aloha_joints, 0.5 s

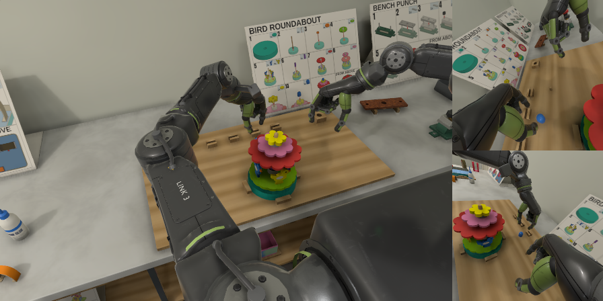R joints 91 59 -93 101 104 -49 6, 496 -176 132, -18 25 -95, 81 59 0, 36, tips 15 11 125, 15 82 126, 7 43 74, -10 40 66, -21 39 59. L joints 81 10 -81 49 102 -59 -26, 610 -25 83, -15 -9 -99, -50 86 0, 21, tips 15 -21 125, 15 -72 126, 6 -43 74, -10 -41 66, -22 -39 60. Torso joints 366. Base. Camera -38 265 641, 70 -21 -68, -32 -95 -4
[1.414, 0.176, -1.407, 0.848, 1.786, -1.035, -0.446, 0.22, 0.015, -0.021, 0.125, 0.015, -0.072, 0.126, 0.006, -0.043, 0.074, -0.010, -0.041, 0.066, -0.022, -0.039, 0.060, 1.587, 1.023, -1.624, 1.758, 1.823, -0.854, 0.107, 0.38, 0.015, 0.011, 0.125, 0.015, 0.082, 0.126, 0.007, 0.043, 0.074, -0.010, 0.040, 0.066, -0.021, 0.039, 0.059, 0.366, 0.000, 0.000, 0.000]

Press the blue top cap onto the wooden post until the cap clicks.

[1.410, 0.177, -1.407, 0.848, 1.786, -1.032, -0.449, 0.22, 0.015, -0.021, 0.125, 0.015, -0.072, 0.126, 0.006, -0.043, 0.075, -0.010, -0.041, 0.065, -0.021, -0.039, 0.059, 1.444, 1.065, -1.566, 1.469, 2.077, -0.946, -0.388, 0.38, 0.015, 0.011, 0.125, 0.015, 0.083, 0.126, 0.007, 0.043, 0.073, -0.010, 0.040, 0.066, -0.021, 0.039, 0.059, 0.368, 0.000, 0.000, 0.000]
